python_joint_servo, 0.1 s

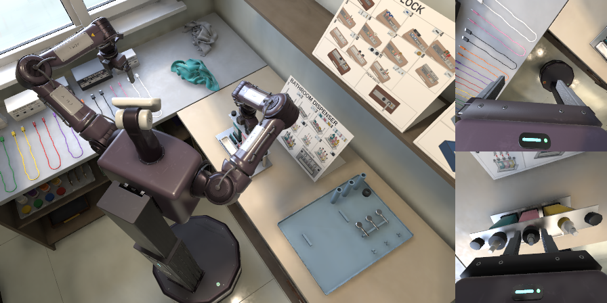R joints 113 17 -133 92 -54 21 -156, 515 -107 941, 0 0 -100, -65 -76 0, 42. L joints -1 136 1 104 -75 44 111, 398 444 1179, 0 0 -100, 0 -100 0, 110. Torso joints 768. Base. Camera -271 -475 2190, 44 28 -86, 44 -89 -6
right.servo_j([1.977, 0.296, -2.316, 1.603, -0.939, 0.365, -2.722])
right.gripper.move(0.042)
left.servo_j([-0.021, 2.366, 0.022, 1.822, -1.312, 0.762, 1.946])
left.gripper.move(0.110)
torso.move(0.768)
base.move(0.000, 0.000, 0.000)

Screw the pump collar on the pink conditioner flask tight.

right.servo_j([1.977, 0.293, -2.315, 1.601, -0.942, 0.367, -2.721])
right.gripper.move(0.002)
